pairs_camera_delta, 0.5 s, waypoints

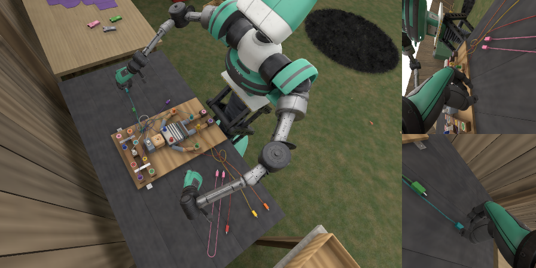R -429 -270 1106, -24 24 94, -87 37 -32, 9, tips 22 30 125, 21 63 125, 5 45 116, -9 33 67, -20 34 60. L -60 212 861, -47 17 87, -55 71 -44, 9, tips 21 -30 124, 21 -63 125, 5 -44 116, -9 -33 67, -20 -34 60. Base. Camera 928, 12 -46 -88

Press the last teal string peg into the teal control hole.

R: position x=-5 y=+5 z=+22 rotation rx=+0.0 ry=-0.1 rz=+0.0 grip=+1 thumb thumb_x=+0 thumb_y=+0 thumb_z=+0 index index_x=+0 index_y=+0 index_z=+0 middle middle_x=+0 middle_y=+0 middle_z=+1 ring ring_x=+0 ring_y=+0 ring_z=+0 little little_x=+1 little_y=+0 little_z=+0 | L: position x=+0 y=+0 z=+0 grip=+1 thumb thumb_x=+0 thumb_y=+0 thumb_z=+0 index index_x=+0 index_y=+0 index_z=+0 middle middle_x=+0 middle_y=+0 middle_z=+0 ring ring_x=+0 ring_y=+0 ring_z=+1 little little_x=+1 little_y=+0 little_z=+0 | base forward=+0 left=+0 turn_left=+0.0
